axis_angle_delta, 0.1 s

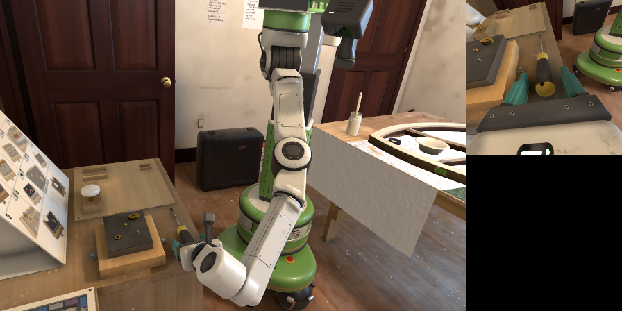R 782 -77 16, -64 -64 -42, -71 70 0, 64. Base. Camera 1368 221 592, -85 -29 -43, -36 93 8

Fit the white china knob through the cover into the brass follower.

position: 0.1 -0.1 1.2; rotation: 0.56 -0.47 -0.68 0.1
base: 0.0 0.0 0.0
